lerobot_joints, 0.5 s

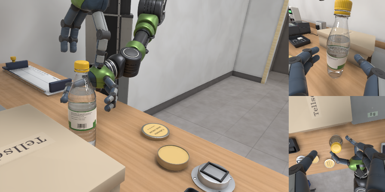R joints -17 41 66 9 -69 154, 740 -24 238, 6 -12 -99, -77 -64 3, 101, tips 0 -60 146, 12 58 147, -12 58 147. L joints -17 15 57 101 -34 -11, 714 -19 112, 96 -17 -22, -17 -98 0, 89, tips 0 54 146, 12 -52 146, -12 -52 146. Torso joints 815. Camera 1259 49 359, -92 12 -38, 9 99 8
{"right_j1.pos": -17.1, "right_j2.pos": 41.1, "right_j3.pos": 66.1, "right_j4.pos": 8.7, "right_j5.pos": -69.1, "right_j6.pos": 154.1, "right_grip.pos": 80, "right_thumb_x.pos": 0.0, "right_thumb_y.pos": -59.7, "right_thumb_z.pos": 145.7, "right_index_x.pos": 11.5, "right_index_y.pos": 58.4, "right_index_z.pos": 146.8, "right_middle_x.pos": -11.5, "right_middle_y.pos": 58.4, "right_middle_z.pos": 147.0, "left_j1.pos": -17.3, "left_j2.pos": 15.0, "left_j3.pos": 56.9, "left_j4.pos": 100.7, "left_j5.pos": -33.5, "left_j6.pos": -10.9, "left_grip.pos": 70, "left_thumb_x.pos": 0.0, "left_thumb_y.pos": 53.7, "left_thumb_z.pos": 145.7, "left_index_x.pos": 11.5, "left_index_y.pos": -52.2, "left_index_z.pos": 146.3, "left_middle_x.pos": -11.5, "left_middle_y.pos": -51.9, "left_middle_z.pos": 146.4, "t1.pos": 814.8}

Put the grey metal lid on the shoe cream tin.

{"right_j1.pos": -15.3, "right_j2.pos": 27.6, "right_j3.pos": 87.7, "right_j4.pos": 21.3, "right_j5.pos": -74.7, "right_j6.pos": 125.4, "right_grip.pos": 81, "right_thumb_x.pos": 0.0, "right_thumb_y.pos": -59.6, "right_thumb_z.pos": 145.7, "right_index_x.pos": 11.5, "right_index_y.pos": 58.7, "right_index_z.pos": 146.7, "right_middle_x.pos": -11.5, "right_middle_y.pos": 58.8, "right_middle_z.pos": 146.9, "left_j1.pos": -17.8, "left_j2.pos": 5.1, "left_j3.pos": 80.0, "left_j4.pos": 49.5, "left_j5.pos": -27.4, "left_j6.pos": 56.0, "left_grip.pos": 71, "left_thumb_x.pos": 0.0, "left_thumb_y.pos": 53.6, "left_thumb_z.pos": 145.8, "left_index_x.pos": 11.5, "left_index_y.pos": -52.5, "left_index_z.pos": 146.2, "left_middle_x.pos": -11.5, "left_middle_y.pos": -52.3, "left_middle_z.pos": 146.4, "t1.pos": 814.8}
